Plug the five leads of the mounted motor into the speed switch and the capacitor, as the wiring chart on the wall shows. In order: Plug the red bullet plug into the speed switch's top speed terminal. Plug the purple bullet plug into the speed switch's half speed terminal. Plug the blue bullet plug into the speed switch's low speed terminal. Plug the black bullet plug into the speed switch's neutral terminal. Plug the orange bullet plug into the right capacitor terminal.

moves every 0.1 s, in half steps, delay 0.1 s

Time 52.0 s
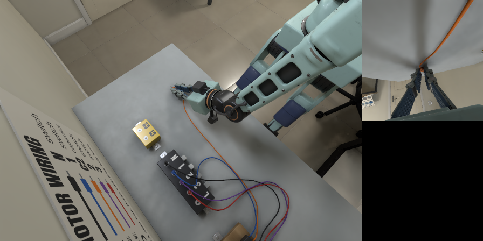C567 R492651346438557554434500425011e567529311

R502474501493504496500
R502466501482510493500
R502464501474514488500
R500468500474512488500
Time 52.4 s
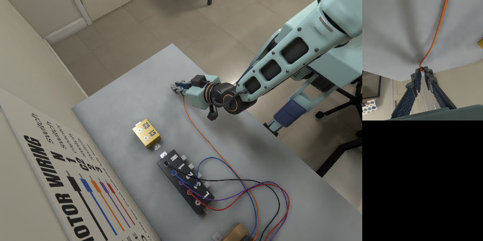C567 R492645346443564551431496428011e567521316

R501474498478510492500
R501488498
R500496500496502499500
hold
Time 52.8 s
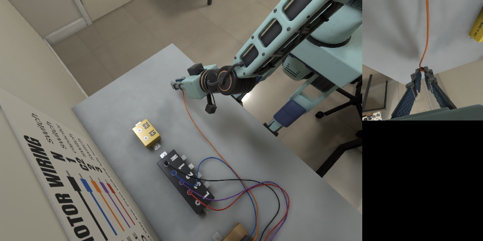C567 R492640346449573545426491433011e566511327

R500500500500500500500
hold
R498500499
R495492496496502499500
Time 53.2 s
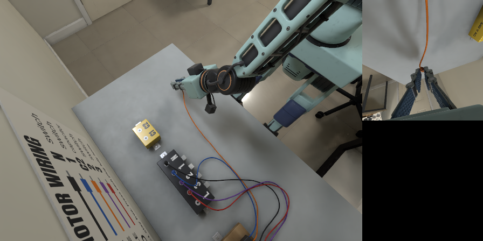C567 R492640346449573545426490433011e566511328

R492486491488506495500
R487476481479510490500
R480468475474514488500
R473468469469514487500
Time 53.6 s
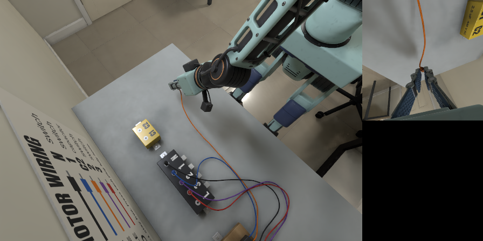C567 R490636343455580539422487438011e565507334

R473472467469514487500
R472476465468514488500
R472480463466516487500
R470482464466516487500
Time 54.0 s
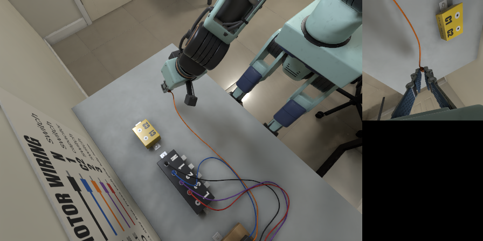C567 R484630335467591524414482451011e561503347

R470486464466514487500
R470490464466514487500
R470492464468514488500
R472496465468514488500
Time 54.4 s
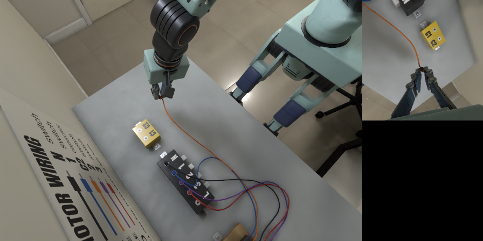C567 R478627327478598504408481466011e554504359

R472496465468516488500
R472500468468516486500
R472502465466516487500
R472506465466516487500
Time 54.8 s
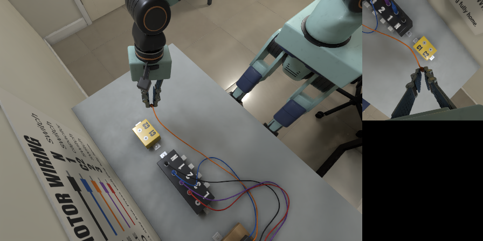C567 R471626320487598483403484482011e546510367

R473508467468514488500
R472510468468514488500
R473514469468516488500
R476518469468516488500
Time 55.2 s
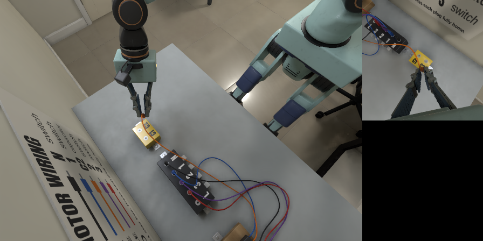C567 R465628313493592461400491496011e538518376

R478520471469514490500
R483518480477512490500
R489512488484508494500
R495506493
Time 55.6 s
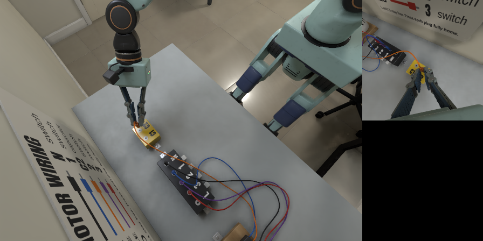C567 R461631307496583445400500506011e531529383

R498502499
hold
hold
R500506500
R502512501
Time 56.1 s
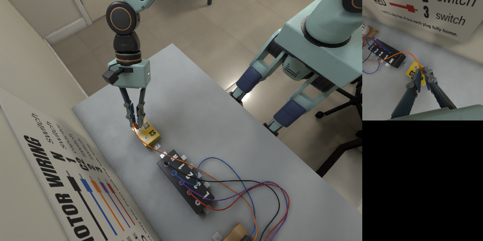C567 R461632307496582443400500507011e531531384

R502516501
R502518501
R501516498
R501514498
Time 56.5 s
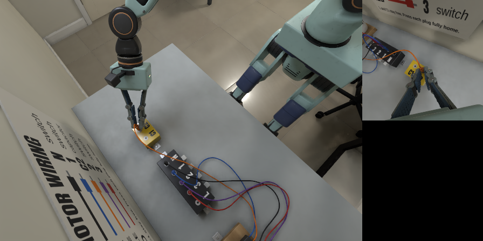C567 R461635307496582443400500507011e530533385

R500514500
R500518500
R500520500
R500522500
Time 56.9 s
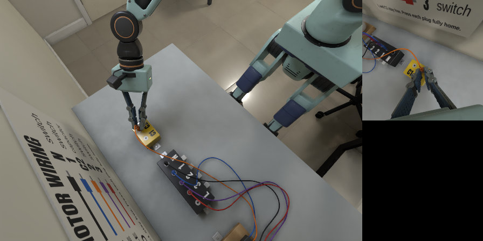C567 R461637307496582443400500507011e529534385

R500522500
R501520498
R501518498
hold
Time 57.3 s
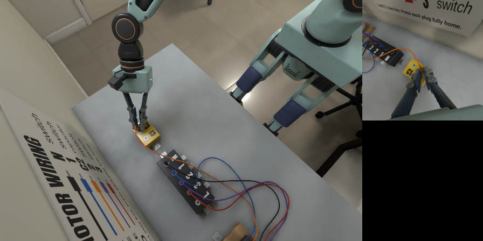C567 R461639307495581442400499507011e528535385

hold
R501508498
R501498498
R501496498
hold
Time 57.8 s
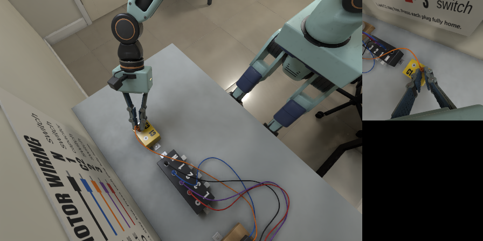C567 R461639307496582443400500507011e529535385

hold
R500496500498500499516
hold
hold
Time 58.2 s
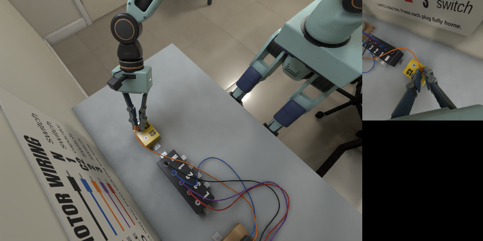C567 R461638307496582443400500507014e529535384

hold
hold
hold
R500496503
R501490508
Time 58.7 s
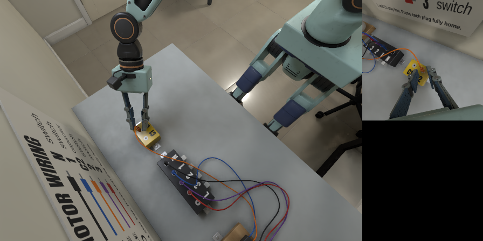C567 R461638307496582443400500507027e529535385

R501476517500500500532
R502458525
R502440531
R504430532
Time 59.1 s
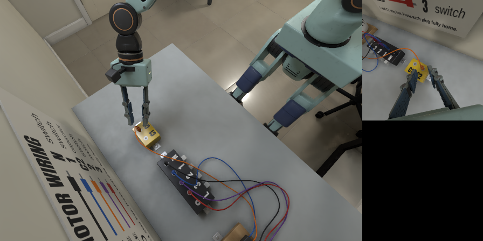C567 R461633310496582443400500507040e531531387

R503424534
R503424534
R502436528
R502452520
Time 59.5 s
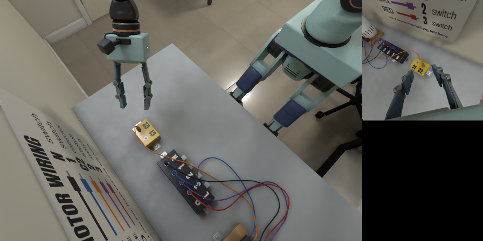C567 R462617318496582443400500508059e537522391

R501474508
R500490503
hold
hold
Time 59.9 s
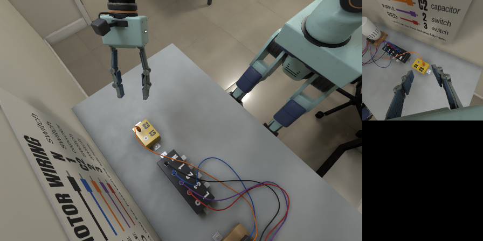C567 R462610320496582443400500507060e540518392

hold
hold
hold
hold
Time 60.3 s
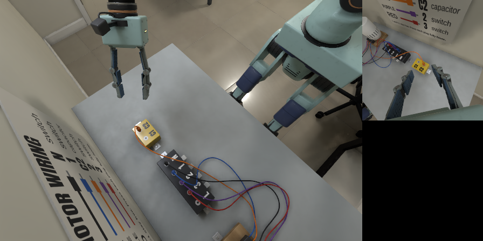C567 R462610320496582443400500507059e540518392

hold
hold
hold
hold
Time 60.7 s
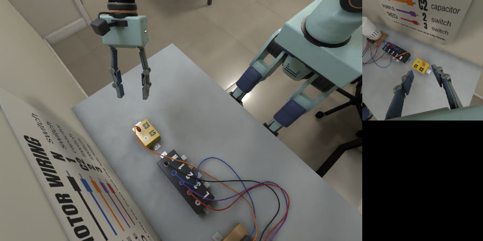C567 R462610320496582443400500507059e540518392

done
